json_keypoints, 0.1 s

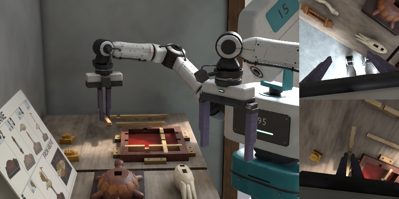R 296 -580 853, 1 0 -100, -90 44 -1, 13. L 429 98 936, 0 0 -100, 0 -100 0, 128. Base. Camera 1332 816 1342, -65 -72 -24, -74 67 -1
{"right": {"points": [295.3, -579.9, 973.0, 311.0, -587.7, 853.1, 281.5, -573.2, 852.8]}, "left": {"points": [429.1, 98.2, 1056.0, 429.2, 24.1, 936.1, 429.1, 172.1, 936.0]}, "base": [0.0, 0.0, 0.000]}

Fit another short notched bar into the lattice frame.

{"right": {"points": [285.7, -533.6, 975.9, 296.0, -533.2, 856.0, 276.2, -530.0, 856.0]}, "left": {"points": [429.1, 98.4, 1055.9, 429.2, 24.3, 936.0, 429.2, 172.3, 935.9]}, "base": [-0.1, 0.0, 0.000]}
